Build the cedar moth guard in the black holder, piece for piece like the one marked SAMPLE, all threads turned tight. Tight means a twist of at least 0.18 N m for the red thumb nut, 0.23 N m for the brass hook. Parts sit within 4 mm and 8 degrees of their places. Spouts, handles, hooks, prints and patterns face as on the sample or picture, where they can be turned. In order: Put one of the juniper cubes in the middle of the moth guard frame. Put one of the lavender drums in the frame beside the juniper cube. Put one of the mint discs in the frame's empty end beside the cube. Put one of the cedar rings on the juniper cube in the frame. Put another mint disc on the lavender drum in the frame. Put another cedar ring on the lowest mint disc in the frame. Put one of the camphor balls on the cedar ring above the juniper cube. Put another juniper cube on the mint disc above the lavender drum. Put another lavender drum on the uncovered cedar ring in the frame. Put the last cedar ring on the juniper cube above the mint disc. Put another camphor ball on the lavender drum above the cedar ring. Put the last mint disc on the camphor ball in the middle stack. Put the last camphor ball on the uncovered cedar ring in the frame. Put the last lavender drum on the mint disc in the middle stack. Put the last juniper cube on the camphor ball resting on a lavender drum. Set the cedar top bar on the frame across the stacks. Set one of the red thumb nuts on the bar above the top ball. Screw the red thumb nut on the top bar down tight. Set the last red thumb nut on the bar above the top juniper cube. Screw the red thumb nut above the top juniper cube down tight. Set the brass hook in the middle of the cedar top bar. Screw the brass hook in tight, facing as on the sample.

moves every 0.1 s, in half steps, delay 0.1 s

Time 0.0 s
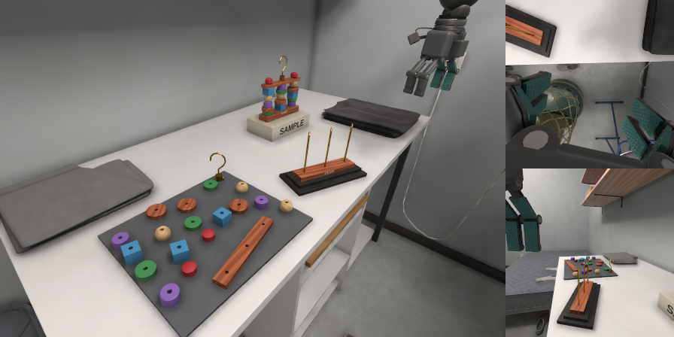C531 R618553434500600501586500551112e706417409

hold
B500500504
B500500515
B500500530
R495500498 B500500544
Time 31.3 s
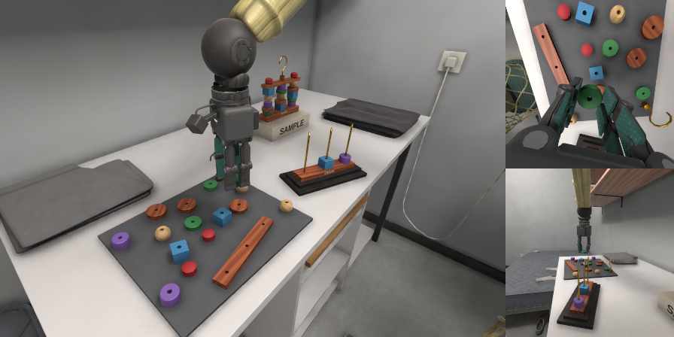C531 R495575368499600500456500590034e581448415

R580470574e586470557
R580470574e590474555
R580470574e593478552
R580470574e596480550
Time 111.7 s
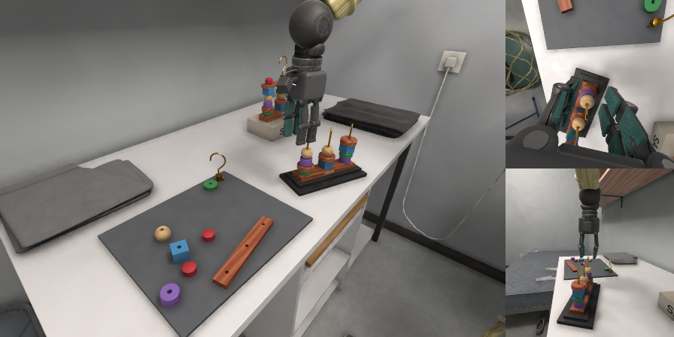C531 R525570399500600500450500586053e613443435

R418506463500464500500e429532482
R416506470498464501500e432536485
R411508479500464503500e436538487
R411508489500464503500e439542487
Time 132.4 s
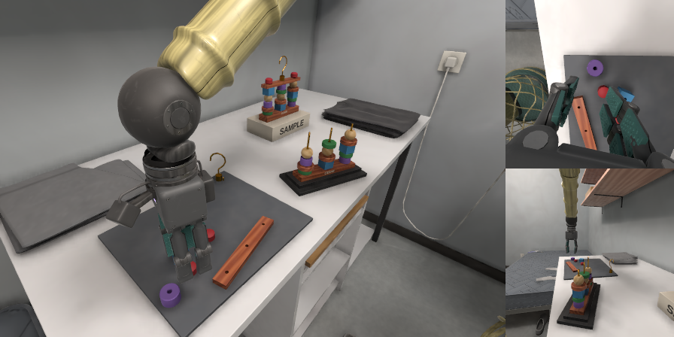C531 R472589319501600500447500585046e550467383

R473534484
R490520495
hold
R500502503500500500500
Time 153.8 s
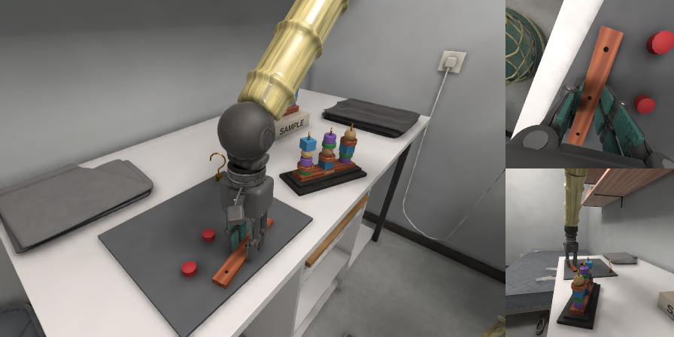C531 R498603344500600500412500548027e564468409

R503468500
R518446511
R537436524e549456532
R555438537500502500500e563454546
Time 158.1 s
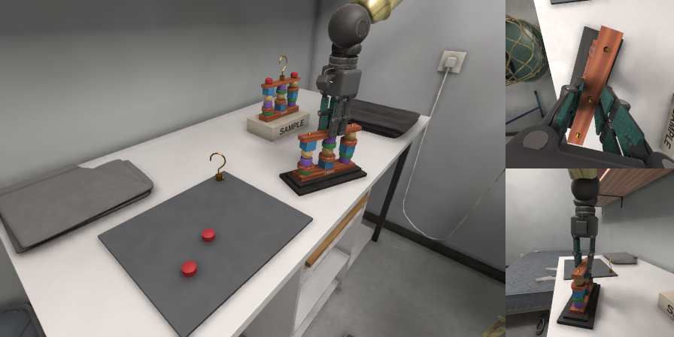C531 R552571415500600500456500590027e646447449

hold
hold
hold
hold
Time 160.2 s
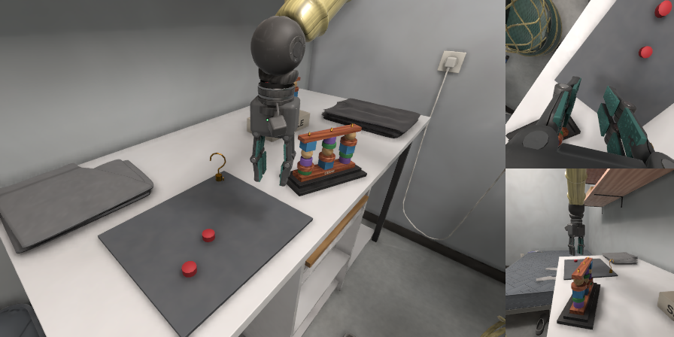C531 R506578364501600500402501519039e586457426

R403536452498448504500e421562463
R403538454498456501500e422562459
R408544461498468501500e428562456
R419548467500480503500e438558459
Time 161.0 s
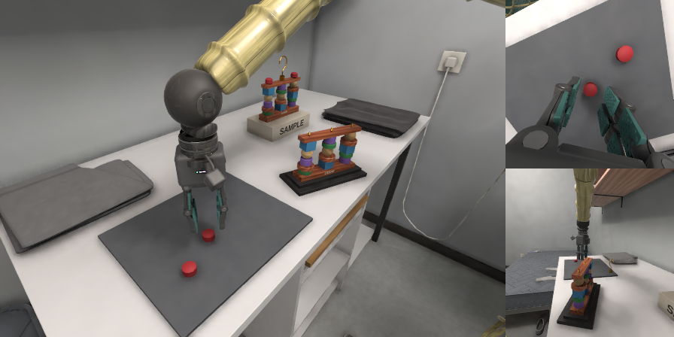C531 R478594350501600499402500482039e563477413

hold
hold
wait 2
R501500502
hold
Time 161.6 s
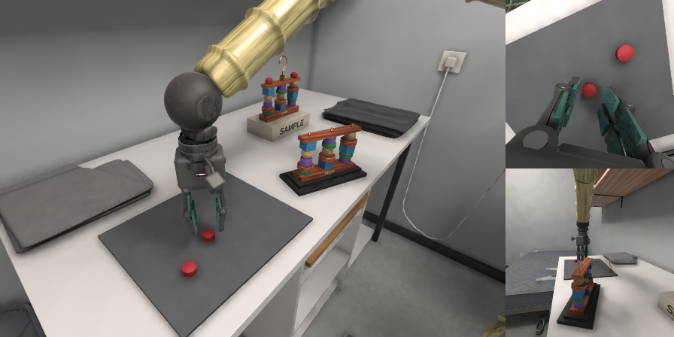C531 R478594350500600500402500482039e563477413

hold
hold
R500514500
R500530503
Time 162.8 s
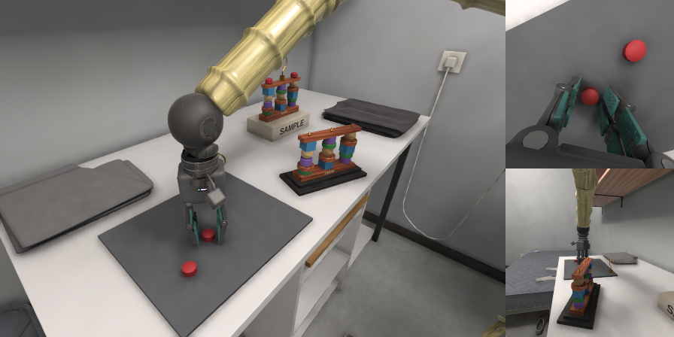C531 R478602351500600500402500482024e560481412

R502500499
hold
hold
hold
R500484500
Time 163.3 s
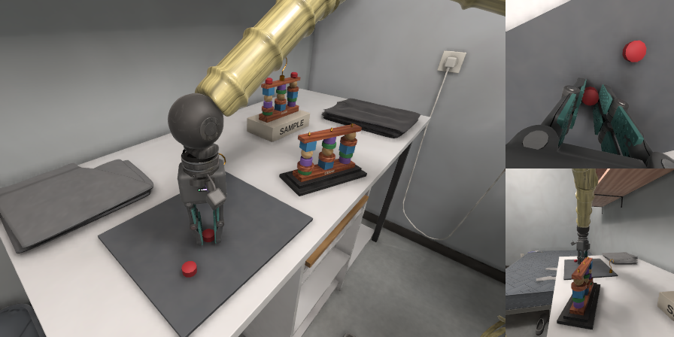C531 R478602351500600500402500482023e560481412

R504464502e513482510
R525444510e531464524
R550434521e548448535
R574440531500496500500e563448549
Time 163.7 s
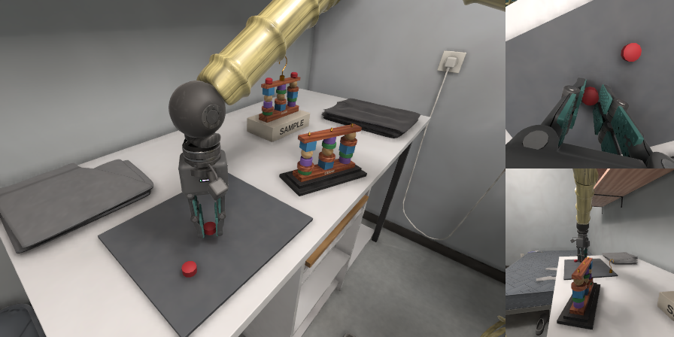C531 R482594352500600500402500482023e567474416

R591454535500490500500
R596464538499482498500
R598468540499476498500e579468558
R599470544500466497500e585478562
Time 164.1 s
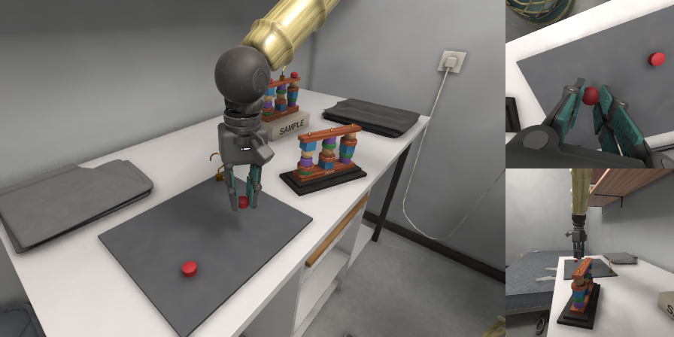C531 R501584360499600500404499473023e583464429

R599470547500458497500e590482562
R597470548500456497500e595486561
R595470552500454500500e602490560
R591470556500452500500e606498559
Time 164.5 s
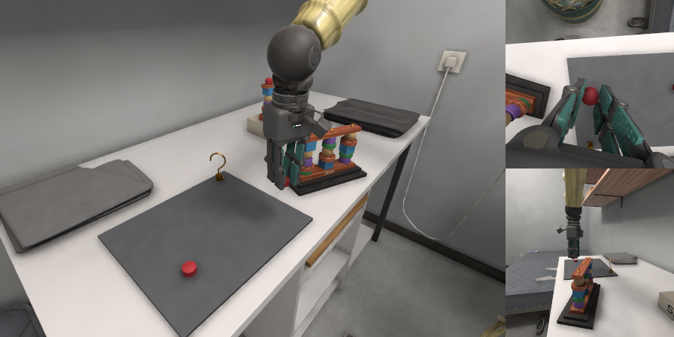C531 R519578369499600500414499449023e598461438

R589470561500452497500e611504558
R586470563500452497500e614508552
R583470566502452499500e621512549
R581468570502452499500e626518545
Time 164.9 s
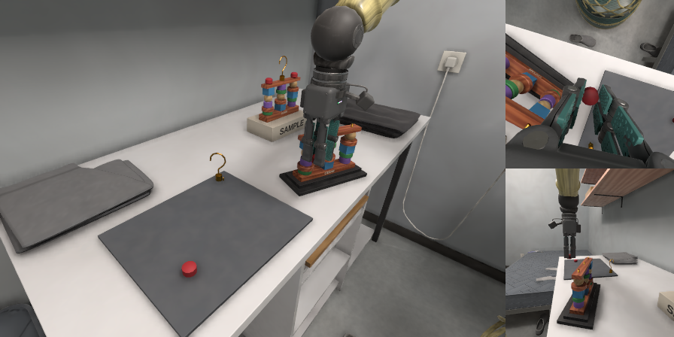C531 R541571383499600500441499420023e629463454

R580470574502454499500e629524539
R577470577500454497500e631532535
R574470579500452497500e631542530
R571470582502456499500
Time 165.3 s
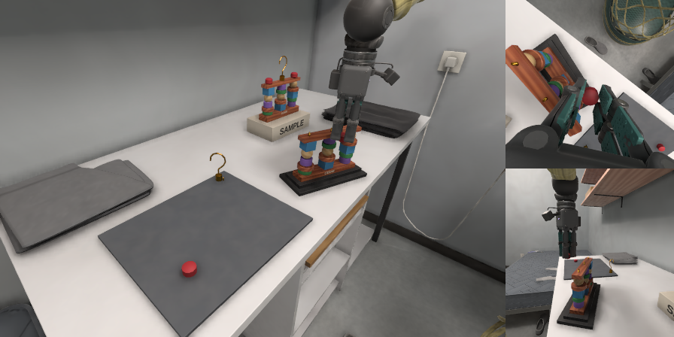C531 R556565397499600500467499406023e651467460

R571472582502462499500
R567474577502470499500
R560480570500478497500
R544492554500488497500
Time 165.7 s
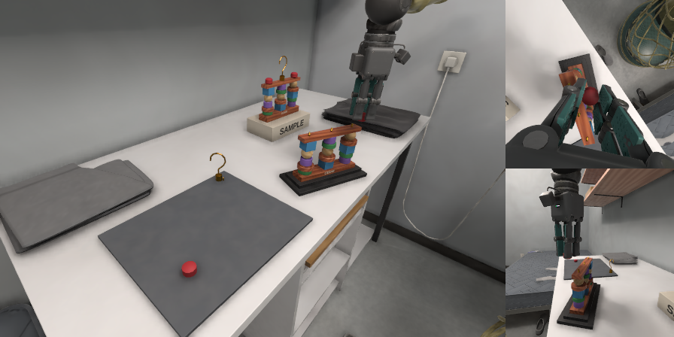C531 R572559416499600500497500400023e684480463

R529502536
R513504518502498499500
hold
hold
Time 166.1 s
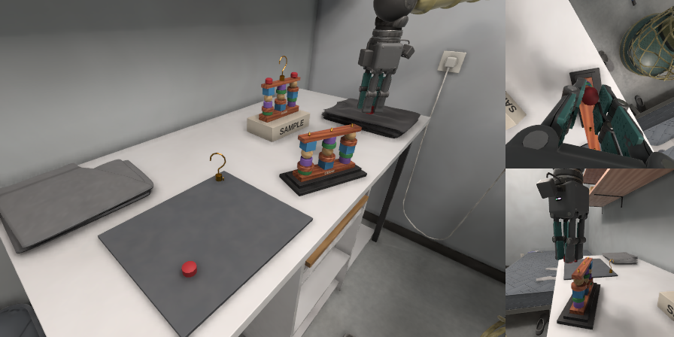C531 R578558423500600500501500400023e690485463

hold
R487504498e487500503
R473508497
R458516497
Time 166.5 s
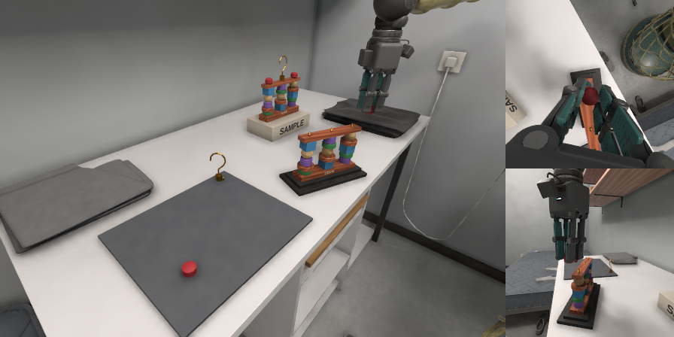C531 R576559423500600500501500400023e687484464

R452520496
R468524496
R487524498501502502500
R500522500501516502500
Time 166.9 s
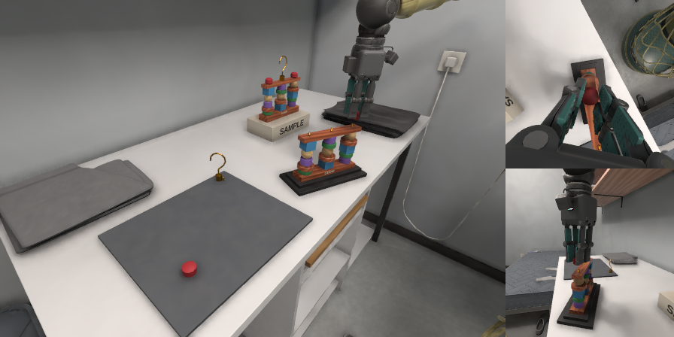C531 R568564422500600500500500400023e678480464

R502518499500532500500
R499514498500540500500
R499512498500544500500e500508503
R500506500500564500500
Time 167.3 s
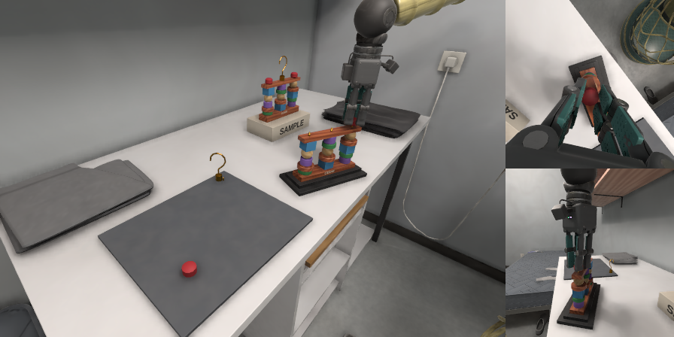C531 R568567422500600500477500403023e677480464

R500504500500588500500
R499504498500600500500
R499504498500602500500e499494498
R499504498500602500500
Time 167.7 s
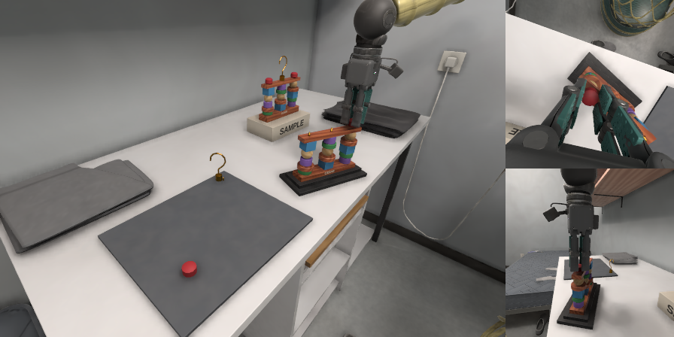C531 R568568422500600500429500429023e677479464

R499504498500602500500e499494498
R499504498500602500500
R499504498500602500500e495494497
R499504498500602497500
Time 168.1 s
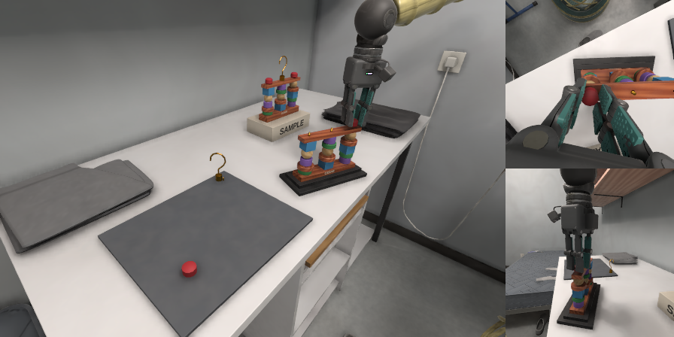C531 R568568422499600500400499506023e677477463

R499504498499602498500e495490497
R497504497500602500500
R497504497500604500500e495490497
R496504498500604500500
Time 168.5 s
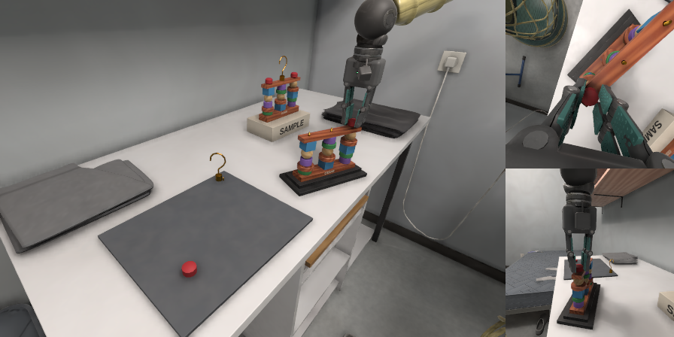C531 R568568422499600500432499573023e676474462

R497504500499602498500e495490497
R497504500499600498500
R499504498500602500500e493488495
R497506497502602499500e493490498
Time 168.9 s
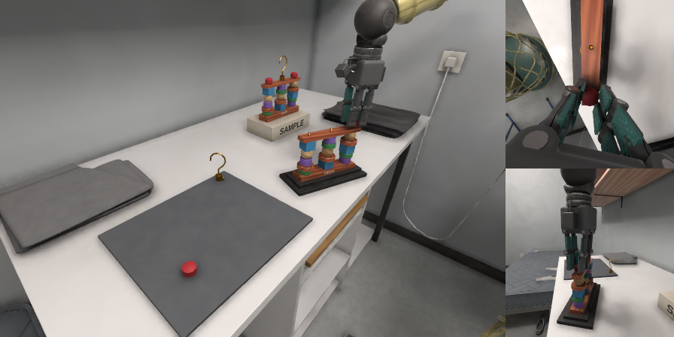C531 R568568422500600500501500600023e675471461

R499504498502602499500
R497504500500604500500
R497504500500604500500e495484494
R497504500500604500500
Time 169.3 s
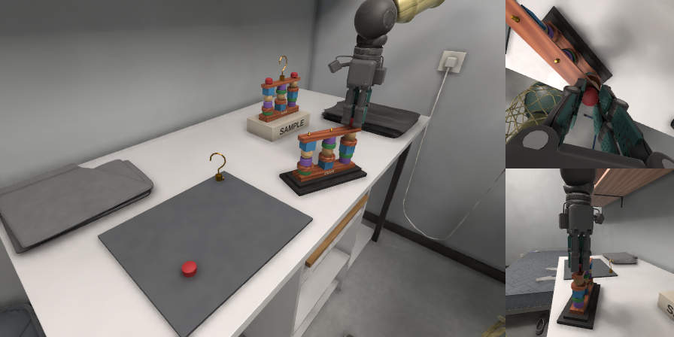C531 R568568422500600500562500578023e675468460

R497506500500606500500e492482494
R499506498500608500500e482450479
R499506498500606500500
R497506500500606497500
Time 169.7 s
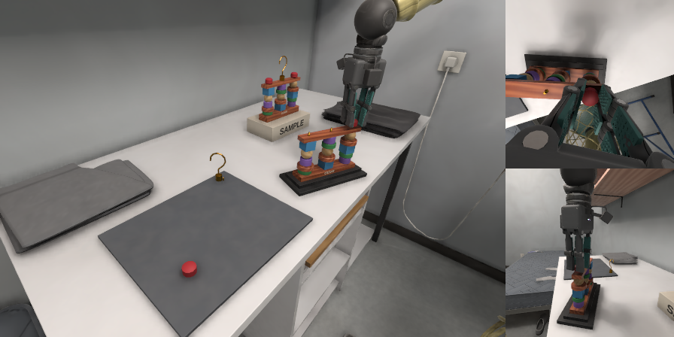C531 R568568422499600500599501511023e673462458

R498506501499602498500e484468485
R500506500499568498500
R500506500500528500500
hold
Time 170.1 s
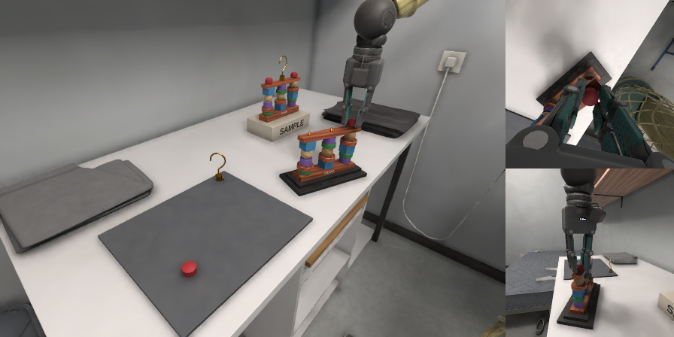C531 R568568422500600500584500445023e670454454

hold
R500504500500500500513
hold
hold
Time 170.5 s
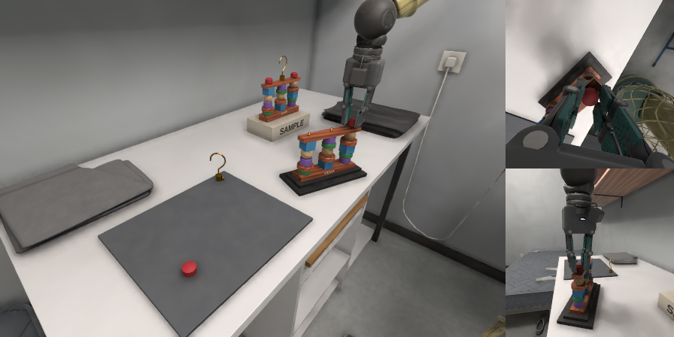C531 R568568422500600500583500444036e669454454

R499500498
R499498498500494500500e500506503
R499498498500460500500e504516507
R500500500500422500500e509526513
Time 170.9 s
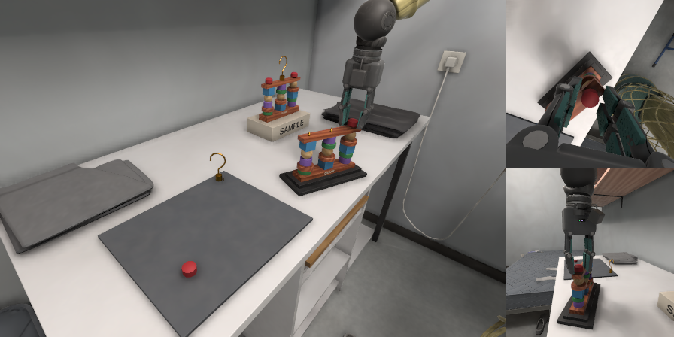C531 R568568422500600500584500446036e669454454

R502500499500400500500
R500500500500396500500e509530513
R499500498500396500500
R499500498498396501500e510528512
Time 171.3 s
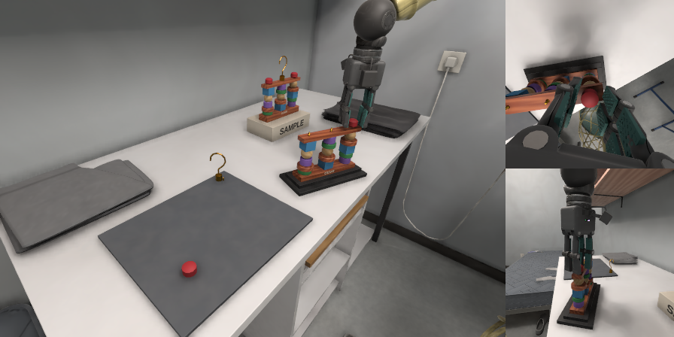C531 R568568422500600500598500519036e672461457

R502498499500396500500
R502498499500396500500e508524509
R499498498500396500500
R499500498498396501500e508524509
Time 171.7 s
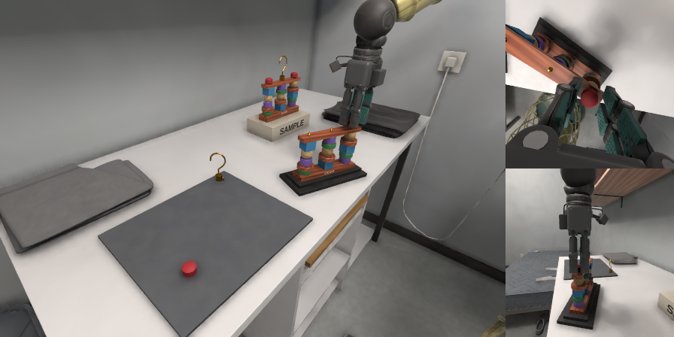C531 R568568422500600500557500582036e673466459

R500500500498396501500
R500500500500396500500e505520509
R499500498500396500500
R499500498500396500500e504518507
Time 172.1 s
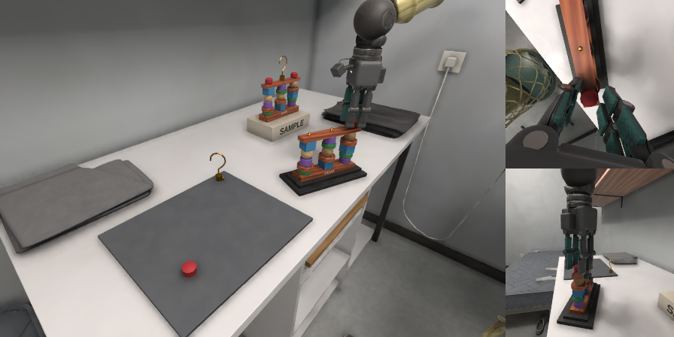C531 R568568422500600500483500599036e674470461

R500498500501394502500
R502498499498396501500
R500500497498396501500e504516505
R499500498500396500500
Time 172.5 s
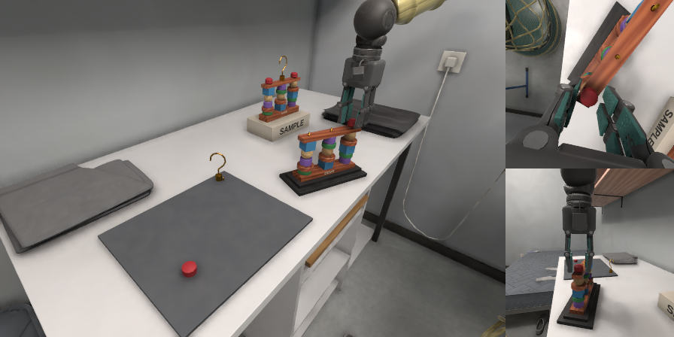C531 R568568422500600500418500558036e675473462

R500500500500396500500e505516506
R500498500500396500500
R502500499498396501500e507516505
R499498498498396501500
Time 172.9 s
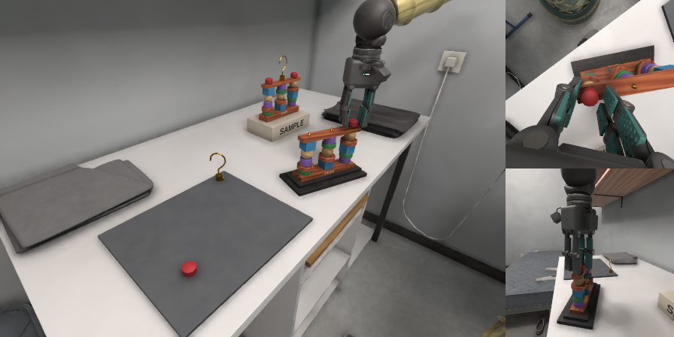C531 R568568422500600500401500484036e676476463

R499500498500396500500e501512504
R499500498501396502500
R500500497498396501500
R500498500498396501500e505512503
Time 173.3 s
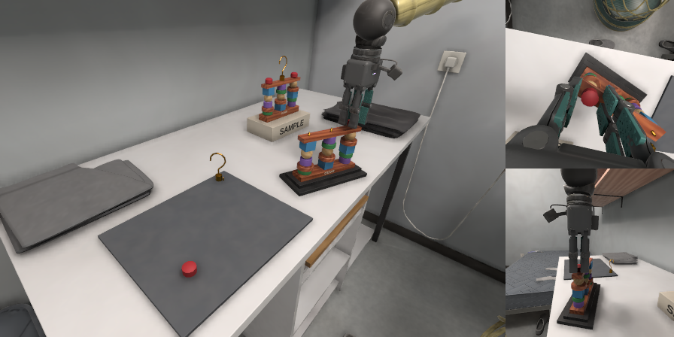C531 R568568422500600500433500426036e676477463

R500498500500396500500
R500500500500400500500e504514505
R499498498500434500500
R499500498500474500500
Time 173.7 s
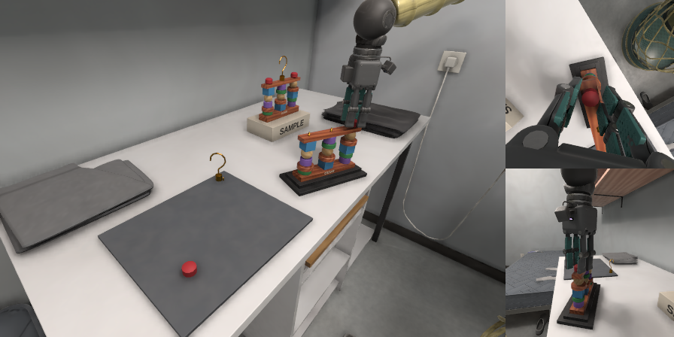C531 R568568422500600500503500400036e677480464

hold
R500500497500500500476
hold
hold
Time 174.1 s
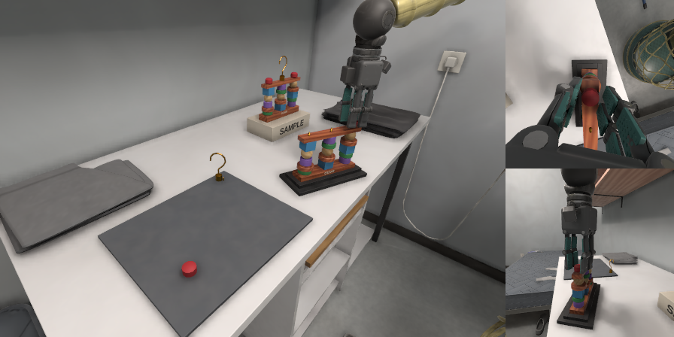C531 R568568422500600500515500401026e677480464

hold
R500498500500506500500
R500498500500540500500
R500498500500580500500
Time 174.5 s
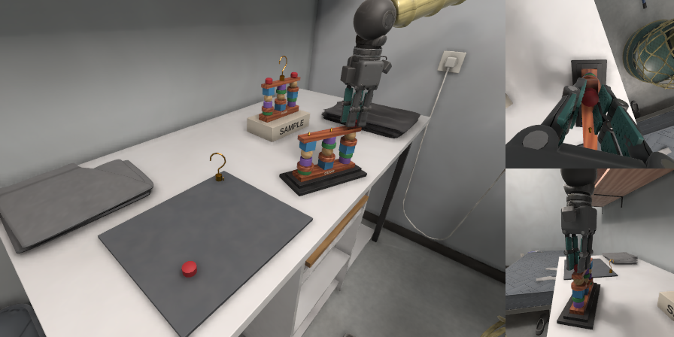C531 R568568422500600500510500400023e677480464

R499500498502600499500e500492500
R499500498502602499500
R499500498502604499500
R499500498502604499500e497488497
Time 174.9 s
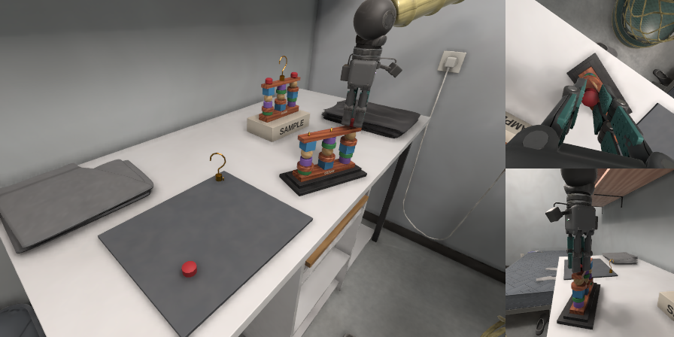C531 R568568422500600500449500414023e677478464

R499500498502604499500
R500500500502604499500
R499500498502604499500e499488498
R500500497502604499500
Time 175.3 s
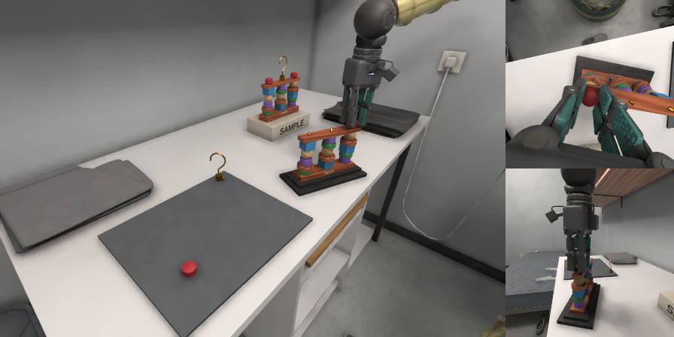C531 R568568422499600500401499484023e676475463

R500500497502604499500
R499500498500604497500e495486497
R499500498500604497500
R499500498500604497500e495486497
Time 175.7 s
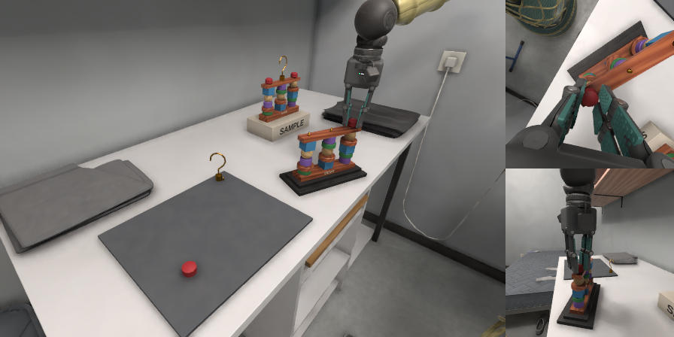C531 R568568422499600500418500557023e676472462

R499500498502606499500
R499500498502606499500e493484495
R499500498499604498500
R500500500499604498500e495484494
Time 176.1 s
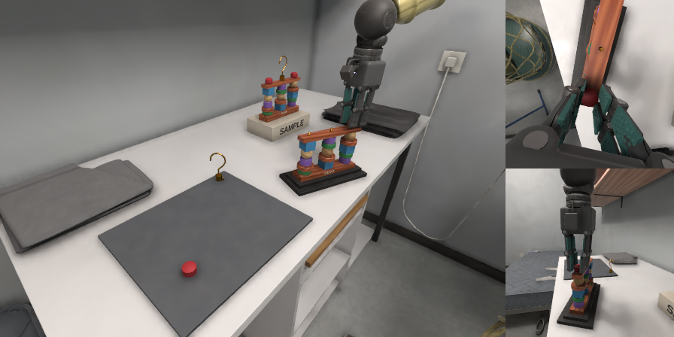C531 R568568422500600500482500598023e675469461

R499500498499604498500
R499500498502604499500e495482494
R499500498502604499500
R499500498500604500500e493480492
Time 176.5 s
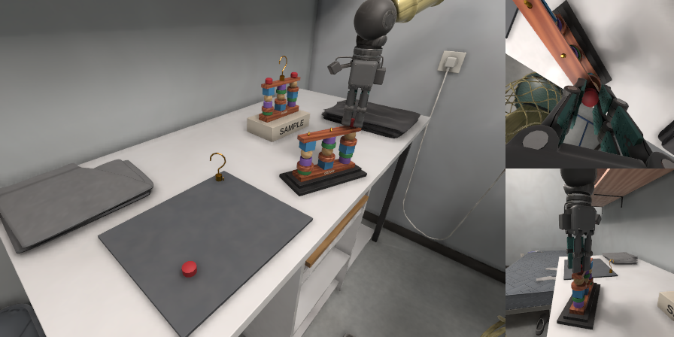C531 R568568422500600500556500583023e673465459

R499500498499604498500
R499500498499604498500e492478491
R499500498500604500500e491480489
R499500498502604499500e491478489
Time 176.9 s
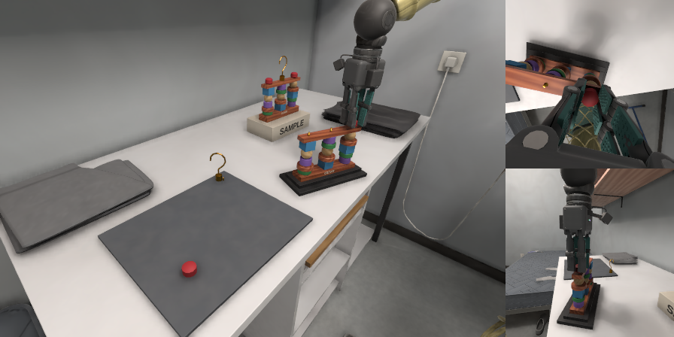C531 R568568422500600500596500529023e672461457

R499500498500604500500
R499500498499606498500e488470486
R499500498500604497500e485470486
R499502498502580499500
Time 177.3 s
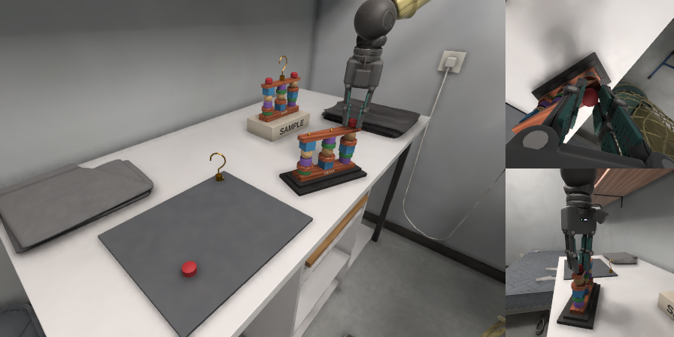C531 R568568422500600500588500453023e670455455

R499502498500540500500
hold
R500500500
hold
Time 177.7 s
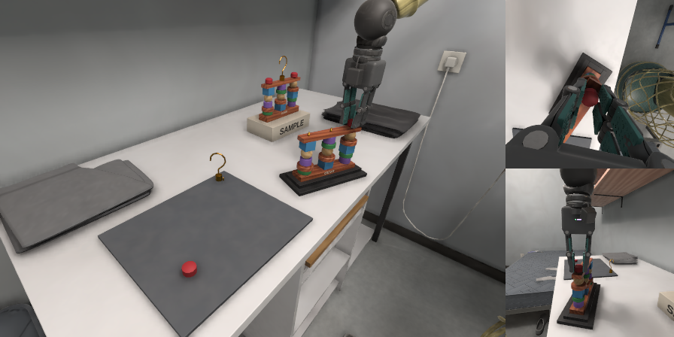C531 R568568422499600500566501424023e669452453

R499500498500500500514
hold
hold
R500500500
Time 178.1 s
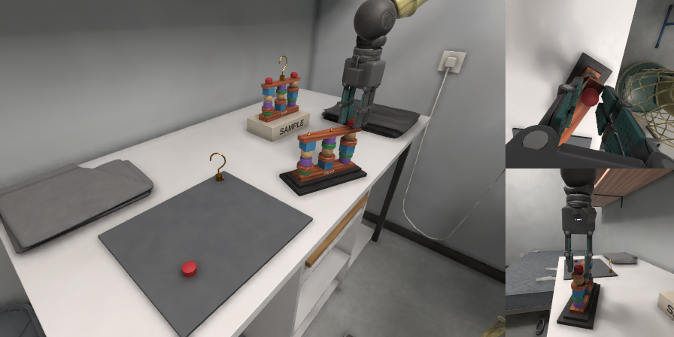C531 R568568422500600500565500424037e669452453

R502500499500490500500
R502500499500452500500e506518510
R500500500500414500500e512530516
R500500500500398500500e512532516
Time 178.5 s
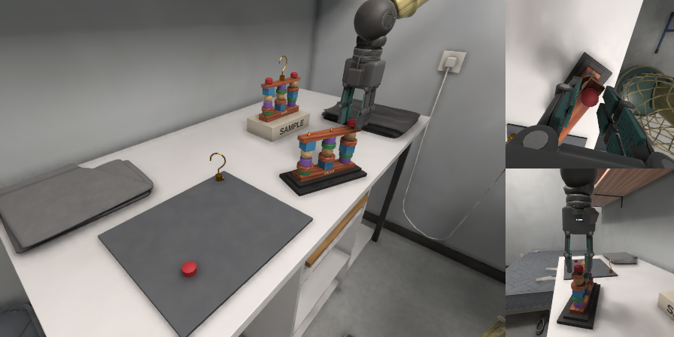C531 R568568422500600500576500435037e669453454

R500500500500398500500
R499498498500396500500e509528513
R499498498500396500500
R499500498498396501500e510528512
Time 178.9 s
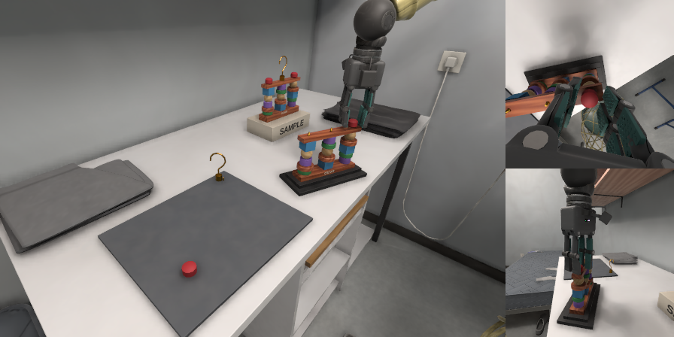C531 R568568422500600500599500516037e672461457

R500500500498396501500
R502500499500396500500e509524511
R500498497500396500500
R499500498500396500500e505520509
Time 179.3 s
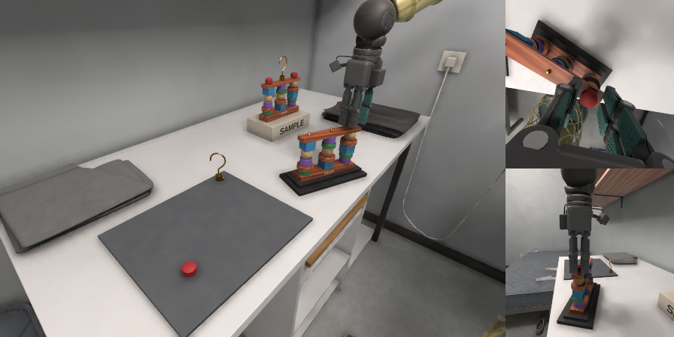C531 R568568422500600500567500574037e673465459

R499500498500396500500
R500500500500396500500e507520508
R500498500498396501500
R499498498498396501500e507520508
